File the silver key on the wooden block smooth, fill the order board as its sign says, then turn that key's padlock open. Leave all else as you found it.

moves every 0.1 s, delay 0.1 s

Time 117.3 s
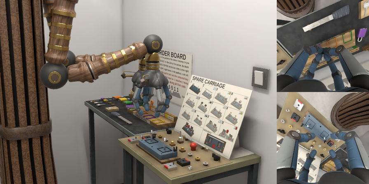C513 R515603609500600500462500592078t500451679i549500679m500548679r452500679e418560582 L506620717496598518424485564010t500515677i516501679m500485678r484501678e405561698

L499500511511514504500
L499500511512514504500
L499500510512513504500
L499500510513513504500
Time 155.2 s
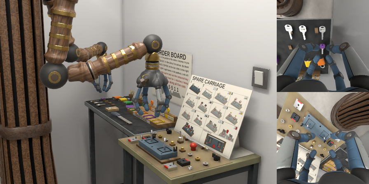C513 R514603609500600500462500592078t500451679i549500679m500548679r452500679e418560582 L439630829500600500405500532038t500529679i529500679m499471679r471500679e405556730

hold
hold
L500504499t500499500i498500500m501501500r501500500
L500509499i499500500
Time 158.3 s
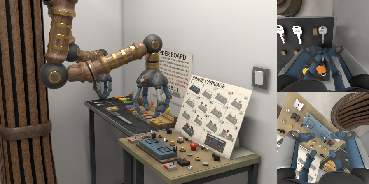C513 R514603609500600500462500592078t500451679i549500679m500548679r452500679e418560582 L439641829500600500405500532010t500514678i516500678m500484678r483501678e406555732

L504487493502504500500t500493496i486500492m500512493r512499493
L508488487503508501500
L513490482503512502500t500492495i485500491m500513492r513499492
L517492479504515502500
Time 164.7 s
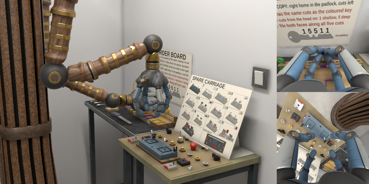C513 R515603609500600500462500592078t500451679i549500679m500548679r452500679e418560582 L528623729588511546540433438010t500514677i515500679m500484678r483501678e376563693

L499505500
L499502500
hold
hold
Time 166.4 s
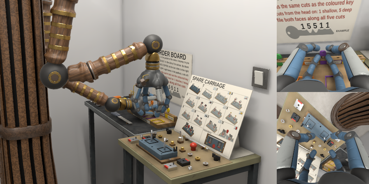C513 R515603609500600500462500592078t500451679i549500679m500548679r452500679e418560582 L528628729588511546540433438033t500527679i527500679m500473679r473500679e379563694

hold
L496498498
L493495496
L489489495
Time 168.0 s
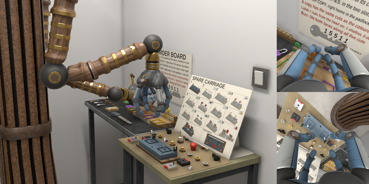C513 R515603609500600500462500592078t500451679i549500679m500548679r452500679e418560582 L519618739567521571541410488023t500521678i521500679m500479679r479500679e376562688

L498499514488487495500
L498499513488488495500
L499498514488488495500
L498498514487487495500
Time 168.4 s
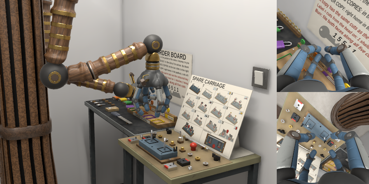C513 R515603609500600500462500592078t500451679i549500679m500548679r452500679e418560582 L519618745556530577533407513023t500521679i522500679m500479679r479500679e381563689

L498498513487487495500
L498498514488488495500r499500500
L498499514488488495500
L498498514487487495500
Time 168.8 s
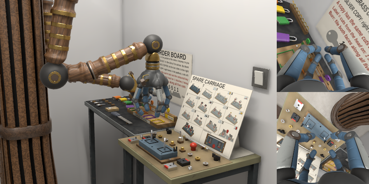C513 R515603609500600500462500592078t500451679i549500679m500548679r452500679e418560582 L518619751545540580523408533023t500521679i522500679m500479679r479500679e385563691

L499498514487487495500
L498498515488488495500
L498498515488488494500
L498499514487488495500
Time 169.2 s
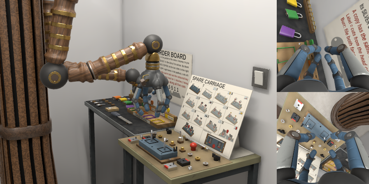C513 R515603609500600500462500592078t500451679i549500679m500548679r452500679e418560582 L517619757534552579507415552023t500521679i522500679m500479679r478500679e390563693

L498498515487487495500
L498497515487487495500
L498498515487488495500
L498498515488488495500
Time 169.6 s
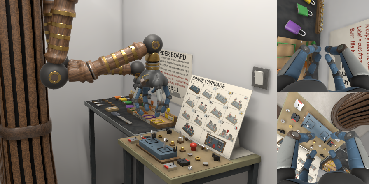C513 R515603609500600500462500592078t500451679i549500679m500548679r452500679e418560582 L516619764523566572487429569023t500521679i522500679m500479679r478500679e397562697

L497499515488488495500
L498498516487488494500
L498498515487488494500
L498498515487488495500
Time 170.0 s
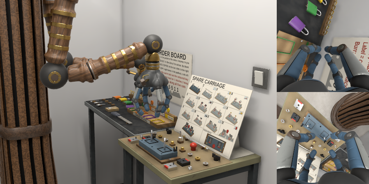C513 R515603609500600500462500592078t500451679i549500679m500548679r452500679e418560582 L515619771517577562468445577023t500521679i522500679m500479679r478500679e402562701

L497498516487487495500
L498499515488488495500
L497501515488488495500
L497502515487488495500
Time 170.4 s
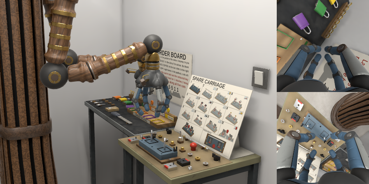C513 R515603609500600500462500592078t500451679i549500679m500548679r452500679e417560582 L515619776513585551452460578023t500521679i522500679m500479679r478500679e406561705

L497502516487488494500
L497503515487488494500
L497504515487488495500
L497504515487488495500
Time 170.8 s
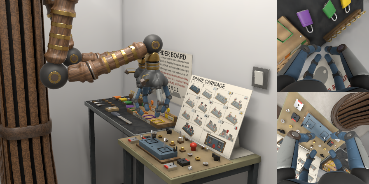C513 R515603609500600500462500592078t500451679i549500679m500548679r452500679e417560582 L514621782513592536435480573023t500521679i522500679m500479679r478500679e411559710

L497503515488488494500
L496504516488487494500
L497504515488487495500
L497504515489487495500
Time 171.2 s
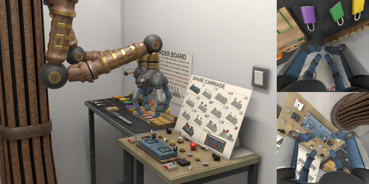C513 R515603609500600500462500592078t500451679i549500679m500548679r452500679e417560582 L513623789515597521421499561023t500521679i522500679m500479679r478500679e415557715

L497504516491486495500
L497505514493485496500
L498506513494485497500
L498509510495488498500
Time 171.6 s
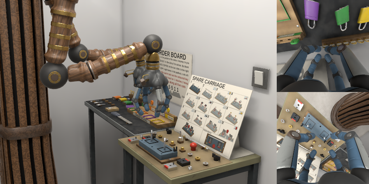C513 R515603609500600500462500592078t500451679i549500679m500548679r452500679e417560582 L512627796518598511409512539023t500521679i522500679m500479679r478500679e419555721

L498513507497492498500
L498515504499496499500
L498516501499498499500
L499512499
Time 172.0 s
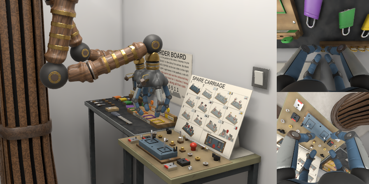C513 R515603609500600500462500592078t500451679i549500679m500548679r452500679e417560582 L512633798518598509406515531023t500521679i522500679m500479679r478500679e420554723

L499508499
hold
L499500499501500500500
hold
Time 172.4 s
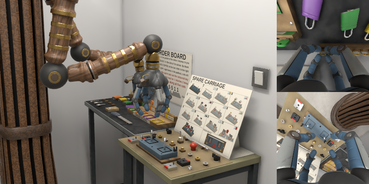C513 R515603609500600500462500592078t500451679i549500679m500548679r452500679e417560582 L512636798519598509406515531023t500521679i522500679m500479679r478500679e420554723

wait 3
Lt500498500i497500500m500503500r502500500
Lt500496500i495500500m500505500r504500500
Lt500496500i494500500m500505500r504500500
Lt500495500i494500500m500505500r505500500
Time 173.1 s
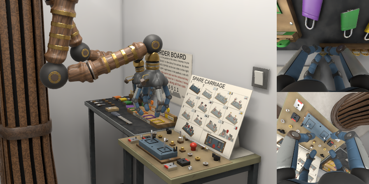C513 R515603609500600500462500592078t500451679i549500679m500548679r452500679e417560582 L512636798519598510406515531016t500518679i518500679m500482679r481500679e420554723

Lt500496500i494500500m500505500r505500500
Lt500496500i494500499m500506500r505500500
Lt500495500i493500499m500506499r505500500
Lt500495500i499500499m500501499r506500500
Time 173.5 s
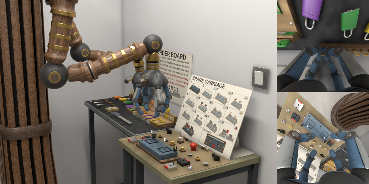C513 R515603609500600500462500592078t500451679i549500679m500548679r452500679e417560582 L512636798519598510406515531007t500514679i513501680m499487680r485500679e420554723

Lt500497498i494499496m501506496r505500497
Lt500493494i486499491m501515491r513500491
Lt500488491i477500486m501523486r520501486
Lt500487491i477500486m501523486r521501486
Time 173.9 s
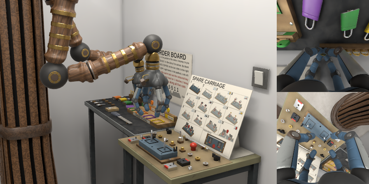C513 R515603609500600500462500592078t500451679i549500679m500548679r452500679e417560582 L512636798519598510406515531003t500512677i511501678m499489678r488500678e420554723

Li479499487m502521487r519501487
Li480498487
hold
Lt500488493
hold
L499498500
L499496500
L499492500
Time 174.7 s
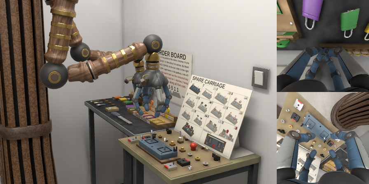C513 R515603609500600500462500592078t500451679i549500679m500548679r452500679e417560582 L512636798519598509406515531003t500512677i510501678m499489678r488500678e420554723

L500487500
L500482499
L500475496
L501469493500500501500
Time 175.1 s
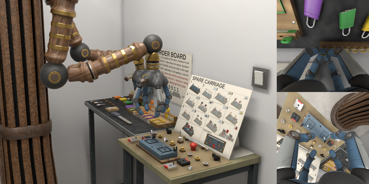C513 R515603609500600500462500592078t500451679i549500679m500548679r452500679e417560582 L512631798519598510406515531003t500512677i510501678m499489678r488500678e420554723

L502465488
L503463482499500502500
L505469473498500503500
L508477466498500503500t500487492i480497487m503519488r519501488
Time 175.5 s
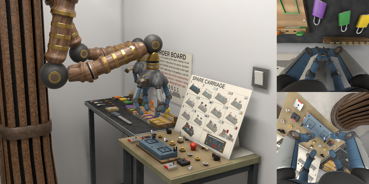C513 R515603609500600500462500592078t500451679i549500679m500548679r452500679e417560582 L513616793517598510406514530002t500512677i510501678m499490678r488500677e419555721

L509488458498501504500
L510495453497501505500
L510499451497500505500
L511499450497500505500
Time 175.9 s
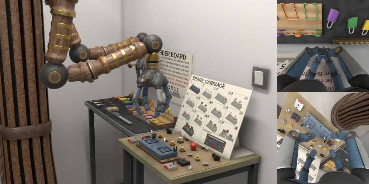C513 R515603609500600500462500592078t500451679i549500679m500548679r452500679e417560582 L516610776512599507405510531002t500512677i510501678m499490678r488500677e420555717

L511501450497500505500
L510502452497500504500
L508506458497500504500
L507509466498500503500
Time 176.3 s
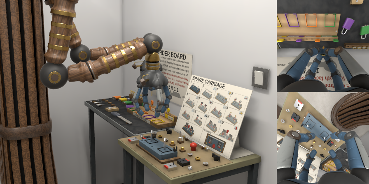C513 R515603609500600500462500592078t500451679i549500679m500548679r452500679e417560582 L522611753505600503405503530002t500512677i510501678m499490678r488500677e423555711

L505509476498500502500
L502507485
L500503494
hold
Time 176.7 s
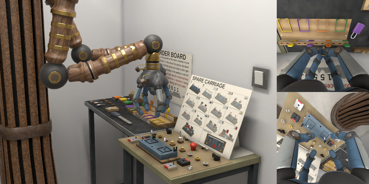C513 R515603609500600500462500592078t500451679i549500679m500548679r452500679e417560582 L524615743502600501405501530002t500512677i510501678m499490678r488500677e424555710

Lm504519488r519502488
L499500500
hold
hold
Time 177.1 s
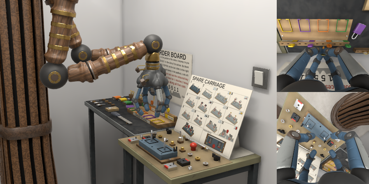C513 R515603609500600500462500592078t500451679i549500679m500548679r452500679e417560582 L524615743502600501405501530002t500512677i510501678m499490678r488500677e424555710

hold
L499507499501501499500
L499514498502501498500
L498518498502500497500
